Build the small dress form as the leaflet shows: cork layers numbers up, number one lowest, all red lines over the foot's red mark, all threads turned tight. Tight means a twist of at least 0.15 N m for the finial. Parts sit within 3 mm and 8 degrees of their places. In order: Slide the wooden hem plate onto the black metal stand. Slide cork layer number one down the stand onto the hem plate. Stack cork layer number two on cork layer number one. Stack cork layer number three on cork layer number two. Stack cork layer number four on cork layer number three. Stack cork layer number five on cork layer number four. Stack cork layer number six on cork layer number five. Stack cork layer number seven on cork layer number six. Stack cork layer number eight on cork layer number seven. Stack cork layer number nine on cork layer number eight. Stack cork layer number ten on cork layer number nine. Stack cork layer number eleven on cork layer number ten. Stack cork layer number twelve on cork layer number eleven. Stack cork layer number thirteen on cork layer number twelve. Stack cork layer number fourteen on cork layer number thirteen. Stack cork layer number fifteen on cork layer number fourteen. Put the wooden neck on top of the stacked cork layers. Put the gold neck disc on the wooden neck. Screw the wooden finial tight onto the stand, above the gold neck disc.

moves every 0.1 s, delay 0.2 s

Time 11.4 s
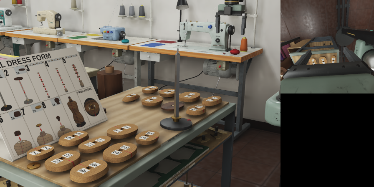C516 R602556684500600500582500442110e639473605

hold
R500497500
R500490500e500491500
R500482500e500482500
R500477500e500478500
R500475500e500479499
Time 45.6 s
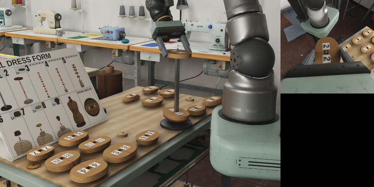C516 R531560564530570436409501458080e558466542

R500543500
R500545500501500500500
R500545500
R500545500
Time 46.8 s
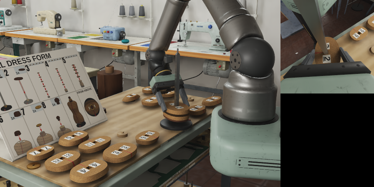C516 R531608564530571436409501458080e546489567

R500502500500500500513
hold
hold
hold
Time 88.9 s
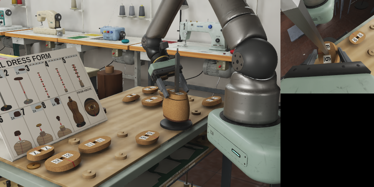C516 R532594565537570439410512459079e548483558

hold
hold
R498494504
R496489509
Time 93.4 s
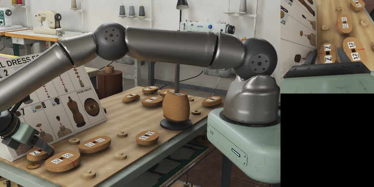C516 R428616502542570557580500440069e481537494

hold
R500501499500500500483
hold
R500500500
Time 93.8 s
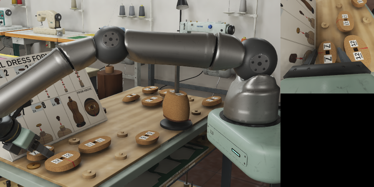C516 R428619502542570557580500440069e481539494

hold
R500499500
R500494500500500500492
R500487500
R502478501500501500500e503484507
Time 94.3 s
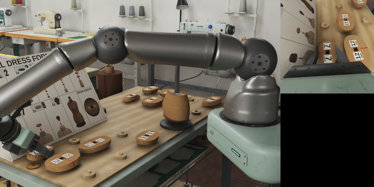C516 R428619502542570557580500440058e481539494

R506471504500503500500
R516467511500507500500
R527465516500512500500
R535465521500516499500
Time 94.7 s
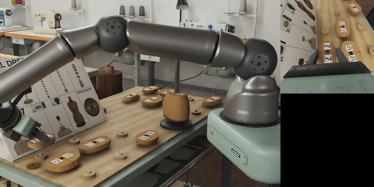C516 R430609503544571556578500438058e482532497

R539466524500519499500
R541468525500520499500e523462536
R542468525500520499500
R542469525500520499500
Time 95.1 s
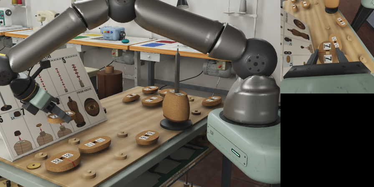C516 R445594513556571544561501421058e488514509

R541469524500520499500
R541469525500520499500
R541469525500520499500
R540469524500520500500e537470520
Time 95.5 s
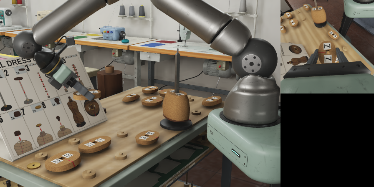C516 R463580524567570526536500407058e500497522

R540470524500520500500
R540470525499520499500
R540470524499521499500
R540471525500521499500
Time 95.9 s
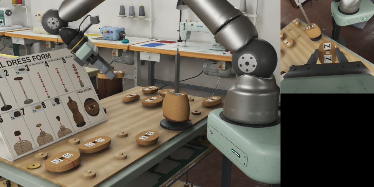C516 R481567534571570505506500400058e516484530

R539471525500520499500
R539472524500520499500
R539473524500521500500
R538475524500522500500
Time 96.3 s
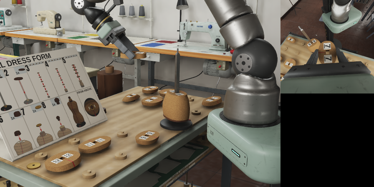C516 R498554545569570482475500403058e533473532

R538478524500523499500e530489502
R537483523500524499500
R537488522500525500500
R532498519500525500500
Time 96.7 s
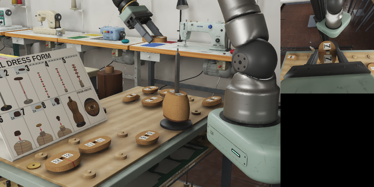C516 R515544556559570460444500417058e547467532

R527509516500525500500
R520515511501522500500
R515516507501518500500
R508514504501512500500
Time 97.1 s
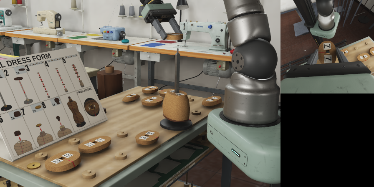C516 R528544564540570440417500444058e555465534

R504510503501507500500
R502505501
hold
hold
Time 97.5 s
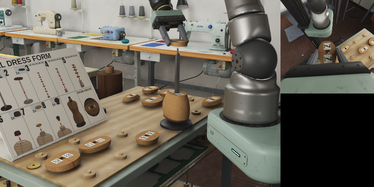C516 R531550566530571436409501459058e558465536

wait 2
R500503499499500501500
R501507497
R502511498499500501500
R501513499
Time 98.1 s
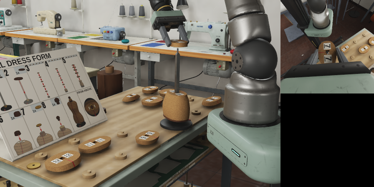C516 R532550565529571436409500458058e558465537

R500514500
R500515500
R500518500
R500522500e499506511
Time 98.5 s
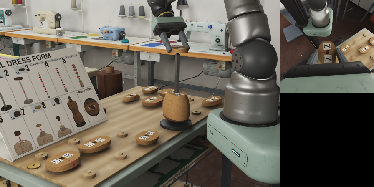C516 R532556565529570435409499458058e557467539

R500528500e498509514
R500535500e495512517
R500540500
R500540500
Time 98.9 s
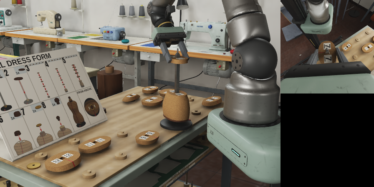C516 R532566565529570435409499458058e556470543

R500535500
R500530500
R500522500
R500515500
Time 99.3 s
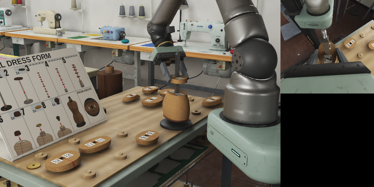C516 R532582565529570435409499458058e552476552

R500510500
R500506500
hold
R499501500500500500513
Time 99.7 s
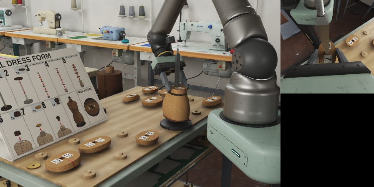C516 R532590565529570435409499458058e550480555

hold
hold
hold
hold
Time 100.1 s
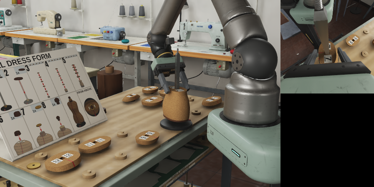C516 R532591565529570435409499458071e550481556

hold
R499495504
R497490509
R494486513
R492485517500502500500
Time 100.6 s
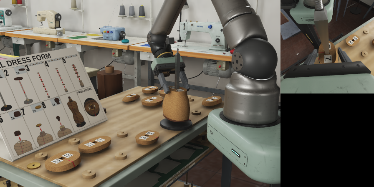C516 R532590565529570435409499458071e550480556

R491489523500508500500
R491495530500515500500e507512515
R490501535500522500500e510516520
R490506536500528500500
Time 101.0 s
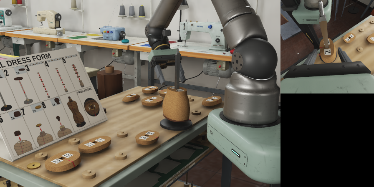C516 R528584573525570434407499463071e550481557

R491508536500531500500
R492509536500531500506
R492509536500532500500
R491509537500532500505
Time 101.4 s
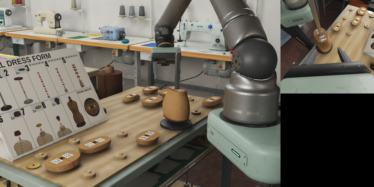C516 R524586589498570429400499502071e554488565

R491509538501531500500
R492509538501531500506
R493509538500532500500
R493509539500532500505
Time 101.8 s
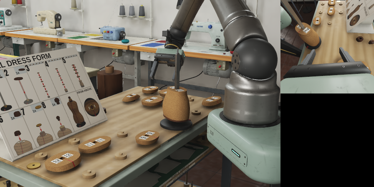C516 R520590605466570438412500547082e559494571

R493510540501532500500e512504505
R494509541501532500500
R495509541500532500500
R495509541500532500500
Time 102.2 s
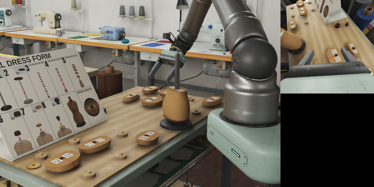C516 R516594622442571460443500582093e564497575

R495509541501532500500
R496509541501532500503
R496510540500532500500
R497509540500532499500
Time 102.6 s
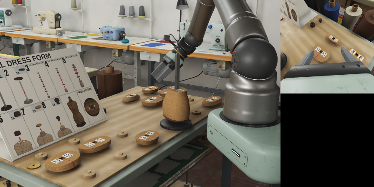C516 R514597640430570491488500599093e565499576

R498509540501531499500
R499509538501530500500
R500510531500526500500
R500510524500520499500
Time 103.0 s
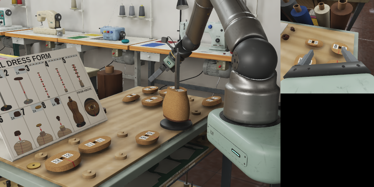C516 R513601658434571524534500594096e563500576

R500509516501513499500
R499508508501508500500
R499504503
R500501501
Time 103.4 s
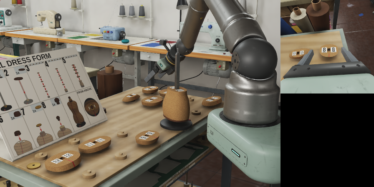C516 R513605669444571543561500579096e560504578

hold
hold
hold
R497504503
R494509505
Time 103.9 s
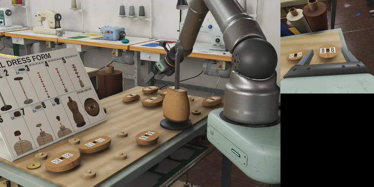C516 R512606670445571545563500577096e560504578

R492518507
R493523508500501500500
R495522506
R497517502
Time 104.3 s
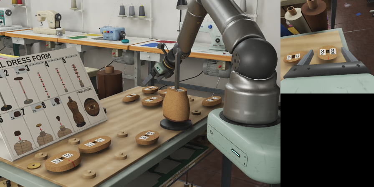C516 R510610672445571545563500577096e558509580

R500512501500500500500
R500508500
R500504500
R500501500500500500483
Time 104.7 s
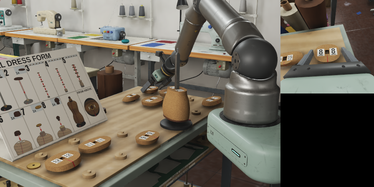C516 R509618674446571545564500577096e557515583

R500500500
hold
hold
R500499500500500500492
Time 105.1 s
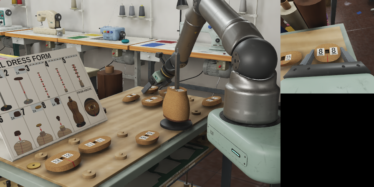C516 R509619673446571545564500577085e558516583

R500493500
R500486500
R501476497500499500500
R502468492500497500500
R505462479500494500500
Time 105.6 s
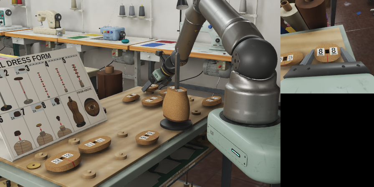C516 R509616674446571545564500577084e557514582

R509460466500490500500
R511460458500487500500
R512462453499486500500
R512463451499485500500
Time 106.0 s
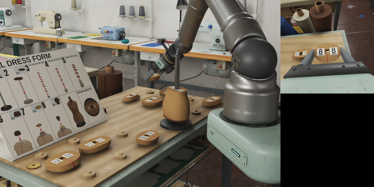C516 R511601665442570541557499582084e560499575

R512463451499485501500e516465469
R512464451499485501500e516468468
R513464450500485500500
R512464450500484500500
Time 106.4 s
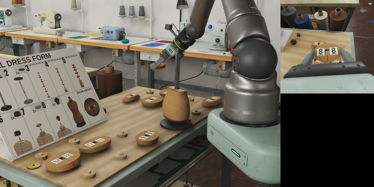C516 R517584644434570528538500592084e567482562

R512464450499484500500
R513464450499485500500
R513464449499485501500
R513465448499484501500
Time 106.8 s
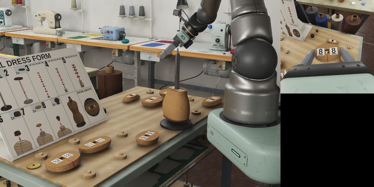C516 R523568622430570513517499599084e571469546

R512467448499484500500
R511469447499483500500
R510472446500483500500
R508481447500483500500
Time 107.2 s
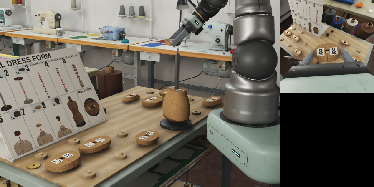C516 R528553600428570496495500600084e574460528

R504491449499483499500
R499504457499486499500
R496513467500488499500
R496514479500492499500
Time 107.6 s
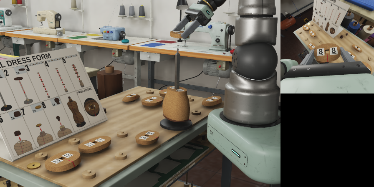C516 R532544577432570479471499596084e575456512

R497511489499496499500
R499506495
R500502499500499500500
hold
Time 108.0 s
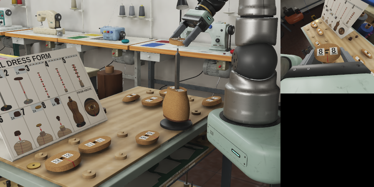C516 R531549567436571471459500591084e574456510

hold
hold
R498504499
R497508498499500499500
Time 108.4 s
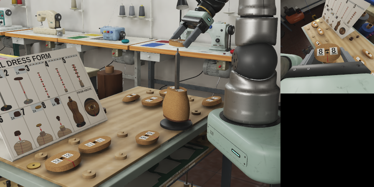C516 R531550566436571470458500591084e574456510

R498512498
R499515500
R500516500
R500517500
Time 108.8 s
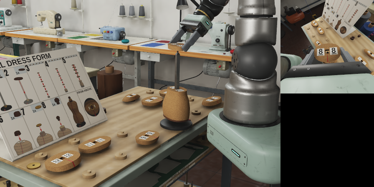C516 R530554566437571470458501591084e574456512

R500521500
R500528500e502505523
R500536500e502508530
R500541500
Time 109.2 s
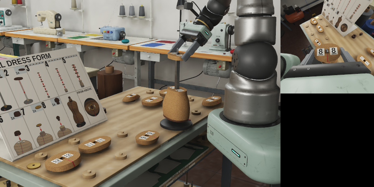C516 R530563566437571470458501591084e573457518

R500541500
R501536500
R500527500
R500519500
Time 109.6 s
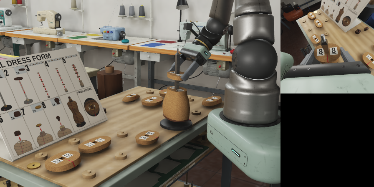C516 R530580566436571469458502591084e573462533

R500512500
R500507500
hold
R500501500500500500513
